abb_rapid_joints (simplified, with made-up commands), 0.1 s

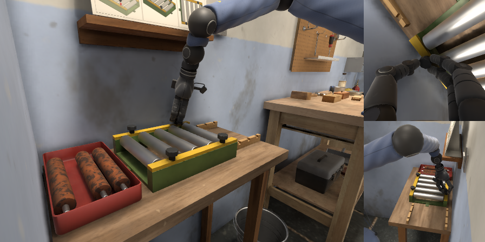R joints 124 27 -124 109 -67 2 46, 815 -160 99, 33 -12 -94, -47 84 -27, 20, tips 0 -22 175, 15 22 177, -15 19 177. Torso joints 515. Base. Camera 391 475 298, 51 -82 -27, -84 -53 2
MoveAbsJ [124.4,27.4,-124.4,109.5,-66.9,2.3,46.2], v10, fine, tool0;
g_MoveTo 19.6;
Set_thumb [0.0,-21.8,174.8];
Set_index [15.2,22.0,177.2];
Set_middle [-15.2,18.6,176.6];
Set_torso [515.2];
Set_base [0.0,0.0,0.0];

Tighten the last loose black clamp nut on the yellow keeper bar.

MoveAbsJ [122.5,28.3,-121.9,109.2,-69.0,1.2,71.5], v100, fine, tool0;
g_MoveTo 4.6;
Set_thumb [0.0,3.5,163.3];
Set_index [15.2,0.0,169.2];
Set_middle [-15.2,3.3,170.7];
Set_torso [516.0];
Set_base [-0.2,0.0,0.0];
